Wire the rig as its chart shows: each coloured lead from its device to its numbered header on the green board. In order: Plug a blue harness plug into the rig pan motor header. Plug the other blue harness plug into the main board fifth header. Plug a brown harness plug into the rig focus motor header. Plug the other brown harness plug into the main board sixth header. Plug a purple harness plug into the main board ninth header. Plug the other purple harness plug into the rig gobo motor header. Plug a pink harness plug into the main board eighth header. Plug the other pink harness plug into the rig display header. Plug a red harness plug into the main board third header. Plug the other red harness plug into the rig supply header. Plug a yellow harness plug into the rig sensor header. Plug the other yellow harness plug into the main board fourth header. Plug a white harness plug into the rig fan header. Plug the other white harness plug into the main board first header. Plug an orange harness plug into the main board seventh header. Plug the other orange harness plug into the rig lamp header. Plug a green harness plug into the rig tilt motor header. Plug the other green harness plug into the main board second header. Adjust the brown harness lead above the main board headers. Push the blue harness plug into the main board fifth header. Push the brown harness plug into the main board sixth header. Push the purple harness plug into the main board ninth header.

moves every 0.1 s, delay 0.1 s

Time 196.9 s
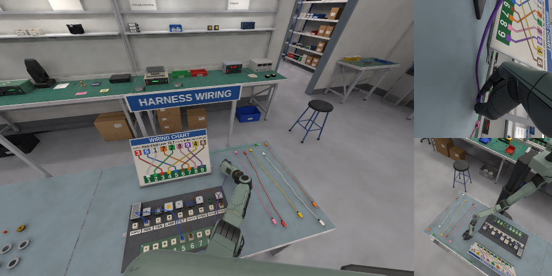C541 R543707409529552580408493538011t519535649i521577651m508552589r487548580e519645283 E415542

hold
Rt502501500i500498500
Rt501504500i500494500
Rt501505500i500493500
Rt501506500i500493500
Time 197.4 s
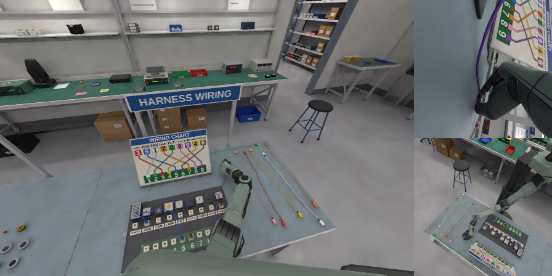C541 R543708409529552580408493538010t518535649i521575651m508552589r487548580e519645283 E415542

Rt502506500i501493500
Rt502501499i501496499
Rt502507498i501492497m500500499r500501499
Rt502513496i502487495m500500496r500500496
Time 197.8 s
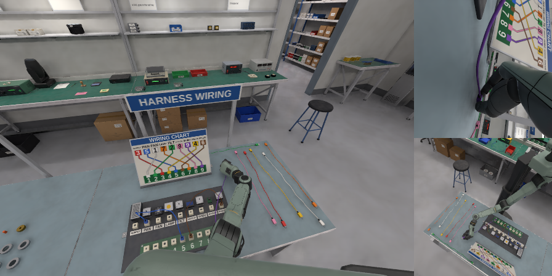C541 R543708409529552580408493538004t518538649i521570651m508552590r487548580e519645283 E415542

Rt503517495i503484494
Rm500500496r500500496
Rt502514496i502486495m500500496r500500497
Rt502515496i502484495m500500496r500500497
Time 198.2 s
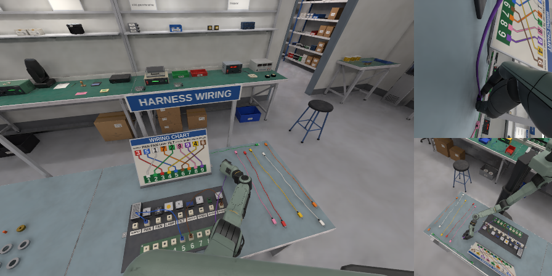C541 R543708409529552580408493538002t518539648i522569650m508552585r487548576e519645283 E415542

Ri502485495m500500496r500500497
Rm500500496r500501497
Rt503516495i503484494m500500496r500501497
Rm500500497r500501497
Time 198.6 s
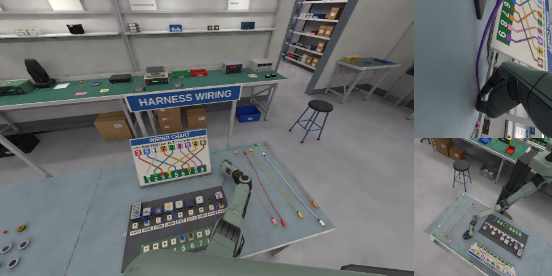C541 R543708409529552580408493538002t518539648i521569651m508553580r487549572e519645283 E415542

Rm500501497r500501497
Rr500501498
hold
Rr500502499
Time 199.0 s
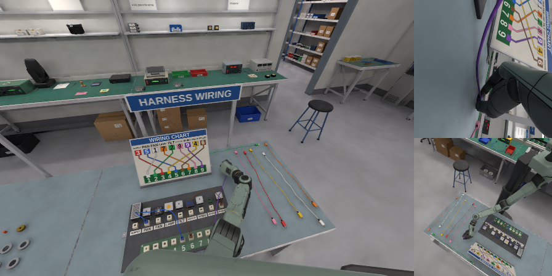C541 R543708409529552580408493538003t518540648i522569651m508554576r487551567e519645283 E415542

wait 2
R500493499
R500481498
R498473495499502502500t502512497i502487496
R494472490498504505500t502509498i501491497
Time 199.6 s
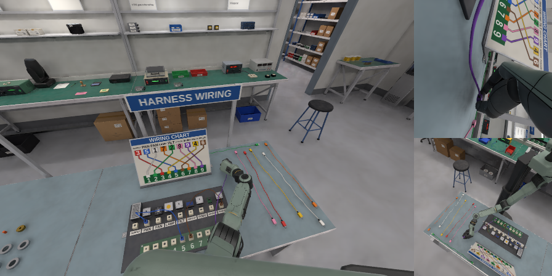C541 R543702408529553580408493538003t518539648i522569651m508554576r487552567e518647281 E415542

R491472486498504506500t502511497i501489496
R490471483497506508500t503513496i502487495
R489470481495508509500t502515496i502486495
R488471480494509510500t503516495i503484494
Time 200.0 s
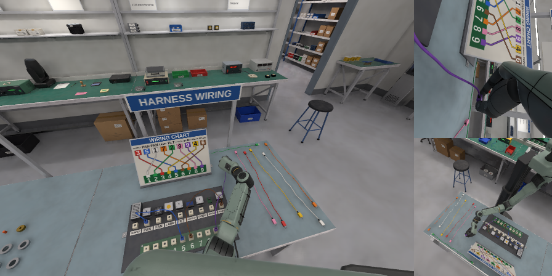C541 R539690401529560574413485546003t519539649i522568650m508554576r487552567e513653272 E415542

R488473478493511512500
R487475477493513513500
R487479478492514514500
R487484478492515515500
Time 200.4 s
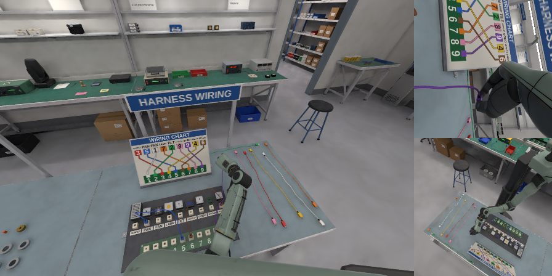C541 R533679391529573562426476563003t518539648i522568650m508554576r487552567e507658263 E415542

R487487478491517515500
R487490478491518515500
R487494478491520516500
R488497478491521517500
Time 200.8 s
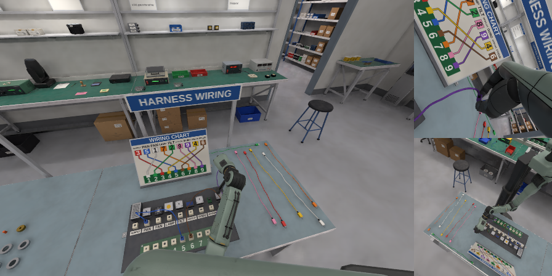C541 R527674380525586545452471583003t518539648i523568650m508554576r487552567e502661257 E415542

R488499477492522517500
R488499476493524517500
R487499476495525517500
R488500476496526517500
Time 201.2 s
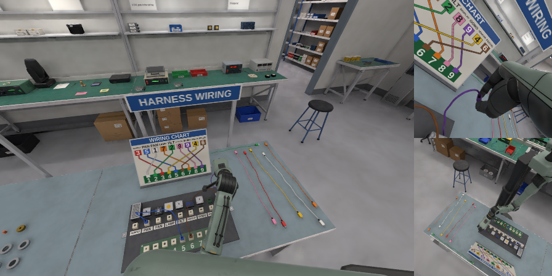C541 R521674369513595528491473596003t518539648i523568650m508554576r487552567e498663251 E415542

R488500476497527517500
R488500476498527516500
R488501475499527515500
R487502474500528515500
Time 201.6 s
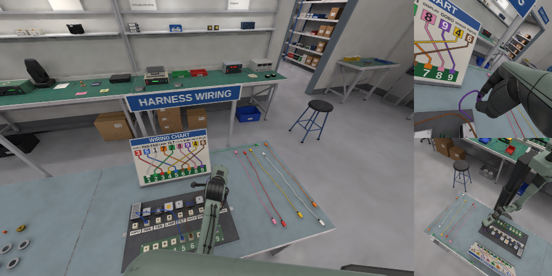C541 R516674358498597523537479591003t518539648i523568650m508554576r487552567e494665243 E415542

R487502474502528515500
R487503473503528513500
R486505473503528512500
R486506473504527512500
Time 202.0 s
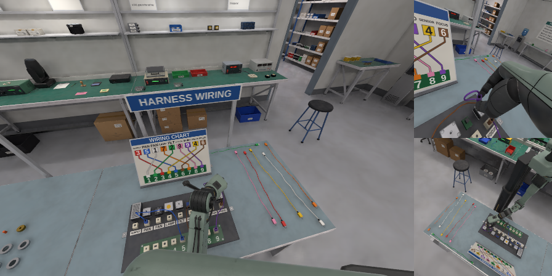C541 R509675346489595530575488565003t518539648i523568650m508554576r487552567e490666232 E415542

R485507473506525511500
R485508473507525509500
R485515474507523508500
R486523475508520506500
